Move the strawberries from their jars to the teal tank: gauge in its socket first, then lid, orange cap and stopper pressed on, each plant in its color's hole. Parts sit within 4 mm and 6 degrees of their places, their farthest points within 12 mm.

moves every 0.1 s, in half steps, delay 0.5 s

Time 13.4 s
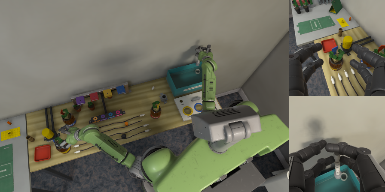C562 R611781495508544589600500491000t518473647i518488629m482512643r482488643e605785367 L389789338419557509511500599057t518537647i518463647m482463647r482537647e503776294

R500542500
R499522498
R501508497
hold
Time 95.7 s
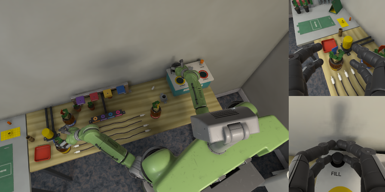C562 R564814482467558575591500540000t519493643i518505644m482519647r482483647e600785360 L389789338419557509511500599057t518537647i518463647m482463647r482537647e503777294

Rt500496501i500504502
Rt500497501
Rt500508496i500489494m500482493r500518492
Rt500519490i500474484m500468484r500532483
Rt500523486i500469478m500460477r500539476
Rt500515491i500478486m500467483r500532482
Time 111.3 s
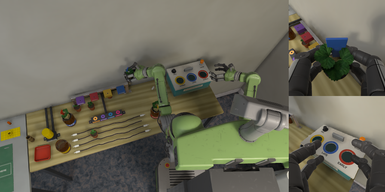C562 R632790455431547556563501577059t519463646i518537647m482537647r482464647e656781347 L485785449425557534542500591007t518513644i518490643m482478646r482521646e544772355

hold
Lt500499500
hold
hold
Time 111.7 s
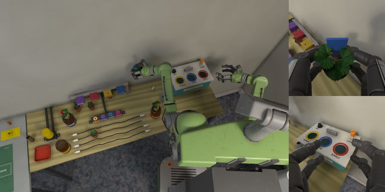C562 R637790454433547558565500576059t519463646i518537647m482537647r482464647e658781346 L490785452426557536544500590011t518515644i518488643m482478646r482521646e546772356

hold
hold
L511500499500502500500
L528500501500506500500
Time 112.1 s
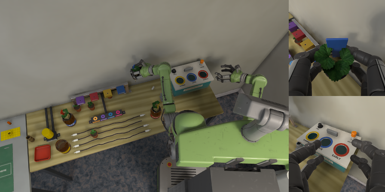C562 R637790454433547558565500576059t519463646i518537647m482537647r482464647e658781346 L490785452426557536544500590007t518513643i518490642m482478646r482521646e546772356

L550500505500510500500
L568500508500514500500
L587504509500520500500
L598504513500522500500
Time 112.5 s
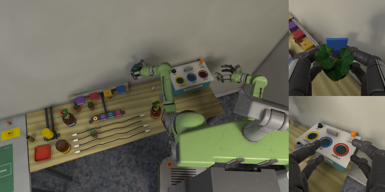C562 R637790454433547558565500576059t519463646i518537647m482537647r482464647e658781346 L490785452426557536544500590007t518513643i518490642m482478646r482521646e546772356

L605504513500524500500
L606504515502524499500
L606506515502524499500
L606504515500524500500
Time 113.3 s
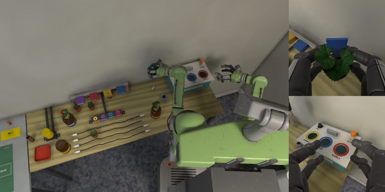C562 R637790454433547558565500576059t519463646i518537647m482537647r482464647e658781346 L521787457437557552564500577007t518513643i518490642m482478646r482521646e554774351

L605504513501524497500
L605504513501524497500
L605506513500524500500
L604504516500524500500
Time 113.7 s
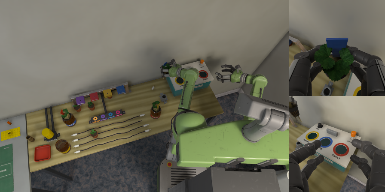C562 R637790454433547558565500576059t519463646i518537647m482537647r482464647e658781346 L544788461447557562576500565007t518513643i518490642m482478646r482521646e558774350

L599508514499524498500
L591506512501522497500
L573508508502518499500
L553510505500514500500
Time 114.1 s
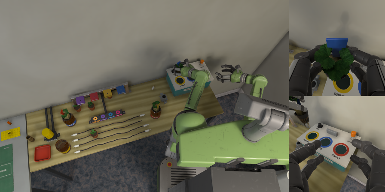C562 R637790454433547558565500576059t519463646i518537647m482537647r482464647e658781346 L570790465459557571587500550007t518513643i518490642m482478646r482521646e566774352

L529510503
L512508500
hold
L499498498502502499500
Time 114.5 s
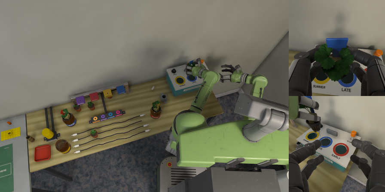C562 R637790454433547558565500576059t519463646i518537647m482537647r482464647e658781346 L591791468471557577593500536007t518513643i518490642m482478646r482521646e571773355

L496498497
hold
hold
L498504496
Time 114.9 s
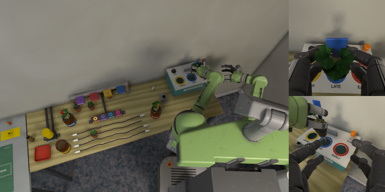C562 R637790454433547558565500576059t519463646i518537647m482537647r482464647e658781346 L597794469474558577595501531007t518513643i518490642m482478646r482521646e573773356

L496512497
L496526497
L497540499499500498500
L497554499
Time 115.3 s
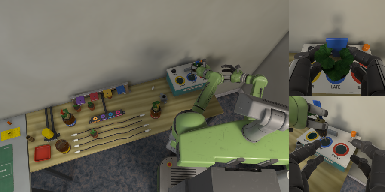C562 R637790454433547558565500576059t519463646i518537647m482537647r482464647e658781346 L597794469475557578595500531007t518513643i518490642m482478646r482521646e572773356

L496560497
L498564496
L499560498
L499552498
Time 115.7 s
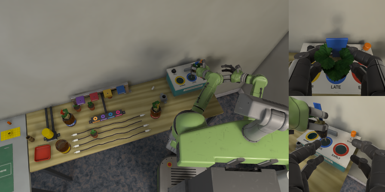C562 R637790454433547558565500576059t519463646i518537647m482537647r482464647e658781346 L597796469475557578595500531007t518513643i518490642m482478646r482521646e572774355

L498542496
L498528496
L498516496
L500508496
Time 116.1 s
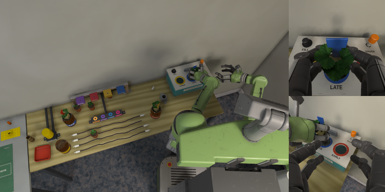C562 R637790454433547558565500576059t519463646i518537647m482537647r482464647e658781346 L596809469475558578595500531007t518513643i518490642m482478646r482521646e571778354

hold
hold
hold
Lt500502501i500498501m500510497r500490497
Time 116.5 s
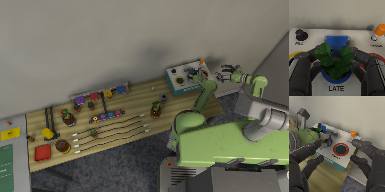C562 R637790454433547558565500576059t519463646i518537647m482537647r482464647e658781346 L596818469475558578595500531007t518513643i518490642m482478646r482521646e571780354

Lt500511502i500488503m500501499r500500499
Lt500520503i500478504m500490500r500511500
Lt500520502i500477503m500486500r500515500
Lm500487501r500514501
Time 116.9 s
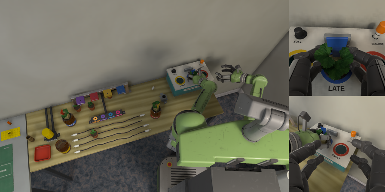C562 R637790454433547558565500576059t519463646i518537647m482537647r482464647e658781346 L596819469475558578595500531007t518513643i518490642m482478646r482521646e571781354

Lm500492500r500507500
Lm500497500r500502500
hold
L499498494i500499500
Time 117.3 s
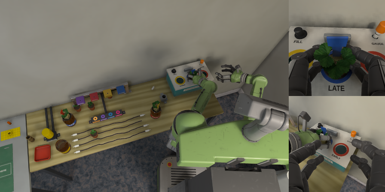C562 R637790454433547558565500576059t519463646i518537647m482537647r482464647e658781346 L596820469475558578595500531036t518528646i518475646m482474646r482527646e571781354

L503498485
L507494471
L512490459
L510484447500498500500
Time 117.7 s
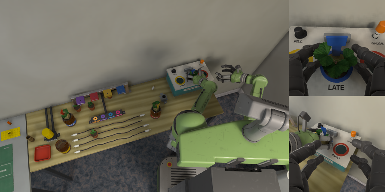C562 R637790454433547558565500576059t519463646i518537647m482537647r482464647e658781346 L597819469475558578595500531056t518536646i518464646m482463647r482536646e571781354

L508474439
R493500495500498500500 L492466436500494500500
R483502489500496500500 L470462437500488500500
R464508481500492500500 L442464440500482500500
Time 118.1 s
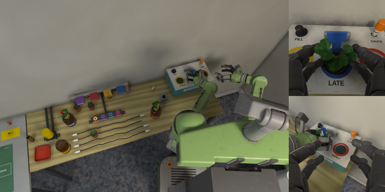C562 R637790454433547558565500576059t519463646i518537647m482537647r482464647e658781346 L598819465475558578595500530056t518536646i518464646m482463647r482536646e570782351

R445514471500488500500 L417474447498476501500
R429520461500482500500 L398482455499472503500
R413524454502478499500e490508490 L390488464501470502500e469494472
R406528449500476500500 L384494472500470500500
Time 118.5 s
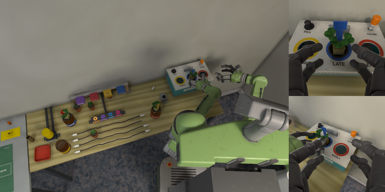C562 R636790453432547557565500576059t519463646i518537647m482537647r482464647e657781346 L598813453473558577594499533056t518536646i518464646m482463647r482536646e567782342

R403528448500476500500 L382498480500470500500
R403530448500476500500 L381500483501470502500
R406528449500476500500 L382502484499472503500
R406528449500476500500 L382504484498472501500
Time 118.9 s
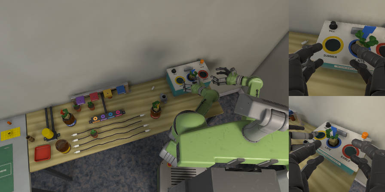C562 R626793448428547551558500581059t519463646i518537647m482537647r482464647e655782343 L583809443463558573589500546056t518536646i518464646m482463647r482536646e561782336

R405528447501476502500 L382504484500472500500
R405528447501474502500 L382506484501472502500
R404526450500474500500 L384510483501472502500
R405526451500476500500 L386510483501472502500
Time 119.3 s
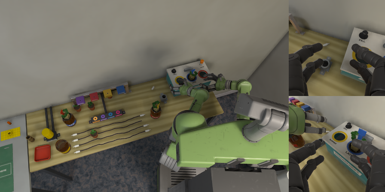C562 R606799438421547538544500590059t519463646i518537647m482537647r482464647e651785338 L559808439449558564578499563056t518536646i518464646m482463647r482536646e556782331

R406528449500476500500 L385510481501472502500
R406528449500476500500 L385510476498472501500
R406526449500476500500 L384510472498472501500
R412526452500478500500 L385508469501474502500
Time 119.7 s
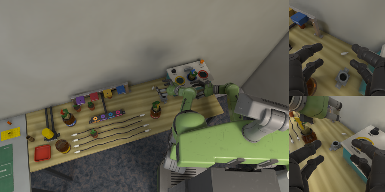C562 R586806427415547524527500596059t519463646i518537647m482537647r482464647e648786335 L534809436438558553564500577056t518536646i518464646m482463647r482536646e553783329

R422522458498480501500 L388506465501474502500
R439516467501484502500 L391504459500474500500
R458510477501490502500 L391500455500474500500
R478506485500494500500 L393498449501474502500
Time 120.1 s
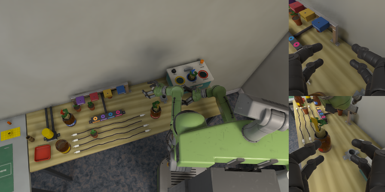C562 R565812416412547509510500600059t519463646i518537647m482537647r482464647e644787337 L510811432429558539548500588056t518536646i518464646m482463647r482536646e551783330

L395496445499474503500
L397496445498474501500
L397494445500474500500
L398496442501474502500
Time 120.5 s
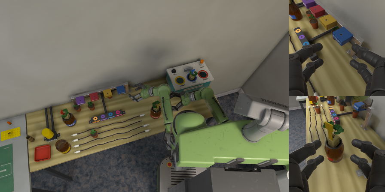C562 R548817407412547496495500600059t519463646i518537647m482537647r482464647e638787341 L486813425423558525531500595056t518536646i518464646m482463647r482536646e549784333

L399496439499474503500
L404496441498476501500
L415496448500480500500
L434496458501484502500
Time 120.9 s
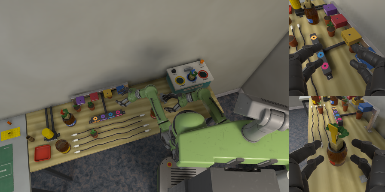C562 R545817406412547494493500600059t519463646i518537647m482537647r482464647e637787342 L461813412419558509511500599056t518536646i518464646m482463647r482536646e543783337

L454496470501488502500
L474494482
hold
L501498497500498500500
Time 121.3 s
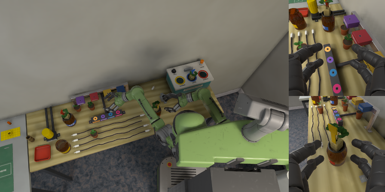C562 R545817406412547494493500600059t519463646i518537647m482537647r482464647e637787342 L442813402419558496495501600056t518536646i518464646m482463647r482536646e538783341

hold
hold
hold
R498502492500508500500
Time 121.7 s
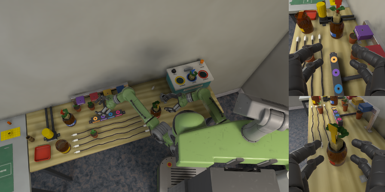C562 R545817406412547494493500600059t519463646i518537647m482537647r482464647e637787342 L431812395419558489487500599056t518536646i518464646m482463647r482536646e532782343

R495504487500518500500
R492510477500532500500
R487512473501542502500
R479518475501542502500
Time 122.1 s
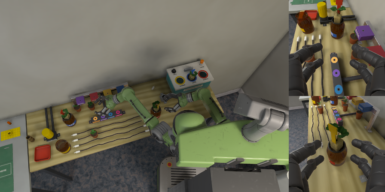C562 R545817406412547494493500600059t519463646i518537647m482537647r482464647e637787342 L431812395419558488486500599056t518536646i518464646m482463647r482536646e532781344

R473520483501534502500
R464520497501522502500
R456518508
R455510513
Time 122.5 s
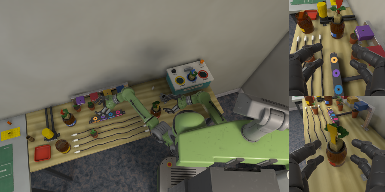C562 R544819403413548508509500600059t519463646i518537647m482537647r482464647e641789331 L431812395419558488486500599056t518536646i518464646m482463647r482536646e532781344

R460506510500502500500
R472500506
R483500502
R491498500
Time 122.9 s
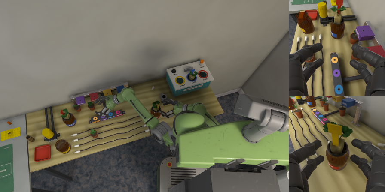C562 R537823402416547526530500595059t519463646i518537647m482537647r482464647e640790329 L431812395419558489486500599056t518536646i518464646m482463647r482536646e532781344

hold
hold
hold
hold
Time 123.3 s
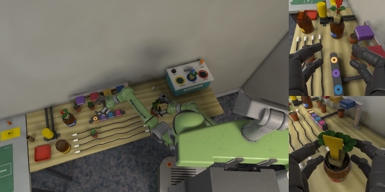C562 R529825404416547527531500595059t519463646i518537647m482537647r482464647e636789333 L431812395419558489486500599056t518536646i518464646m482463647r482536646e532781344

hold
R504496498
hold
R504498498
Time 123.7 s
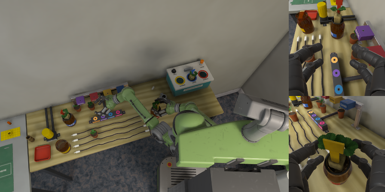C562 R528825404416547527531500595059t519463646i518537647m482537647r482464647e635789333 L431812395419558489486500599056t518536646i518464646m482463647r482536646e532781344

hold
hold
Rt500502501i500497500m500497500r500503500
R503500496t500508501i500491500m500492500r500509500
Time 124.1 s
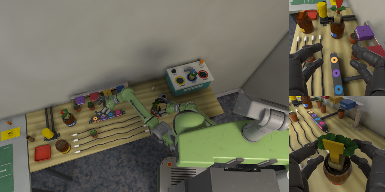C562 R528825405416547527531500595059t519463646i518537647m482537647r482464647e635789333 L431812395419558489486500599056t518536646i518464646m482463647r482536646e532781344

Rt500512500i500488500m500488500r500512500
R502500499t500513500i500487500m500488500r500512500
Rt500506500i500495500m500495500r500504500
Rt500505499i500493498m500493498r500507498
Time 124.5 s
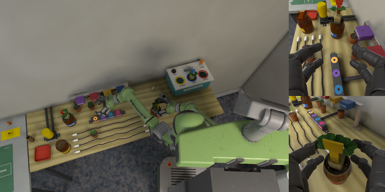C562 R528825405416547527531500595058t519463646i518537647m482537647r482464647e635789333 L431812395419558489486500599056t518536646i518464646m482463647r482536646e532781344

Rt500507497i500489496m500489496r500512496
Rt500508497i500487496m500487496r500514496
Ri500491497r500513496
hold
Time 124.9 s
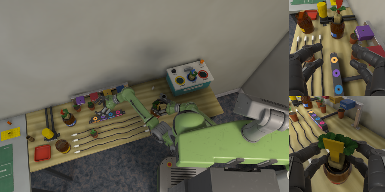C562 R528825404416547527531500595036t519474647i518526647m482526647r482475647e636789333 L431812395419558489486500599056t518536646i518464646m482463647r482536646e532781344

hold
Ri500499500
R503496496
R503490496
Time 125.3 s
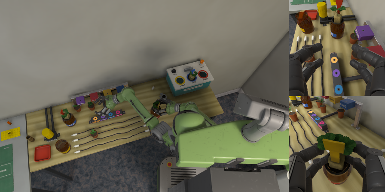C562 R528825405416547527531500595016t519483644i518515644m482523646r482478646e635789333 L431812395419558488486500599056t518536646i518464646m482463647r482536646e532781344

R501480497
R502466499
R504442498
R504422498
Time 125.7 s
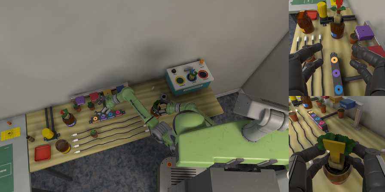C562 R528825405416547527531500595011t519485644i518512643m482523646r482478646e636789333 L431812395419558489486500599056t518536646i518464646m482463647r482536646e532781344

R505408502
R508406507500504500500
R520416521500514500500
R533434536500524500500
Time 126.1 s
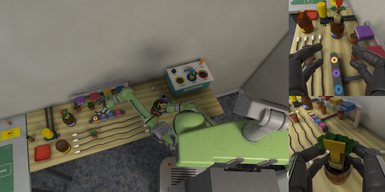C562 R528821404416547527531500595011t519485644i518512643m482523646r482478646e636789333 L431812395419558488486500599056t518536646i518464646m482463647r482536646e532781344

R549458557500536500500
R560474572500546500500
R568484579500550500500
R570486583503552501500
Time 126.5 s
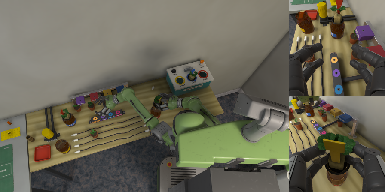C562 R530801406417547529533500594011t519485644i518512643m482523646r482478646e636784333 L431812395419558488486500599056t518536646i518464646m482463647r482536646e532781344

R570490587503554501500
R570490587500554500500e485498519
R570490587500554500500e479500528 L501498497e500496500
R569492585502554499500 Le500494500
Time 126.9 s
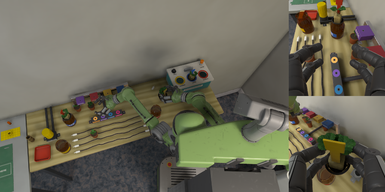C562 R540793419428547551558500582011t519485644i518512643m482523646r482478646e637782333 L431812395419558489486500599056t518536646i518464646m482463647r482536646e532781344

R566496584502552499500
R563500577500550500500
R552504563500540500500
R538510545502530499500
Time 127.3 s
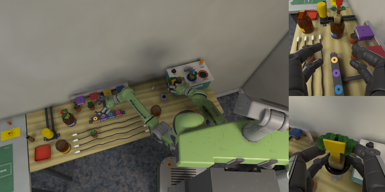C562 R556791438451547574584501555011t519485644i518512643m482523646r482478646e635781336 L431812395419558489486500599056t518536646i518464646m482463647r482536646e532781344

R523510526502518499500
R513508511500508500500
hold
R504500498500502500500
